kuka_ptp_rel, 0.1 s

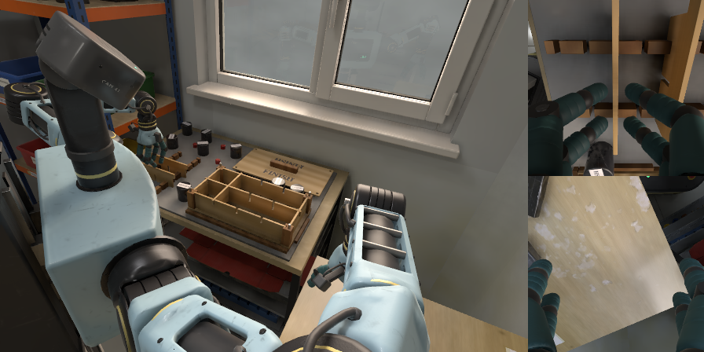R joints -4 122 13 126 -59 78 127, 363 -304 206, 0 0 -100, 0 100 0, 112, tips 19 -66 131, 19 66 131, -19 66 131, -19 -66 131. L joints 69 123 -79 120 -84 78 28, 254 523 100, 0 0 -100, 87 50 0, 15, tips 19 16 131, 19 -15 131, -19 -16 131, -19 15 131. Torso joints 641. Base. Camera 35 -483 700, 49 67 -56, 83 -55 6

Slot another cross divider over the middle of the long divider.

L: PTP_REL {A1 -0.29, A2 -0.22, A3 -0.84, A4 -0.08, A5 -0.45, A6 -1.00, A7 0.06}
L: GRIP(15.1)
